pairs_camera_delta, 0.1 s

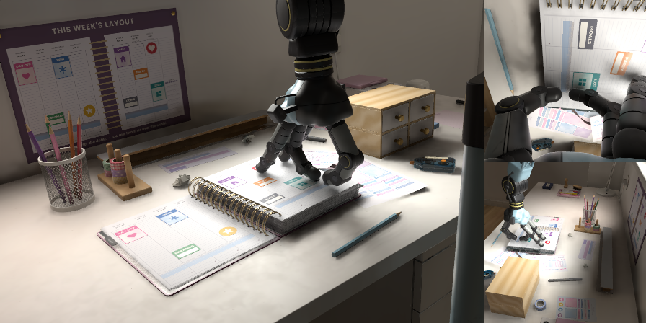R 135 31 796, 12 94 31, -61 -18 77, 11, tips 0 -18 158, 30 121 160, 0 16 160, -30 125 157. Base. Camera 361, -9 -93 -36

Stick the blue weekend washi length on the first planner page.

position x=-12 y=+6 z=-8 rotation rx=+1.6 ry=-0.4 rz=+0.6 grip=+3 thumb thumb_x=+0 thumb_y=-2 thumb_z=+0 index index_x=+0 index_y=+5 index_z=-6 middle middle_x=+0 middle_y=+1 middle_z=+0 ring ring_x=+0 ring_y=+0 ring_z=+0 | base forward=+0 left=+0 turn_left=+0.0
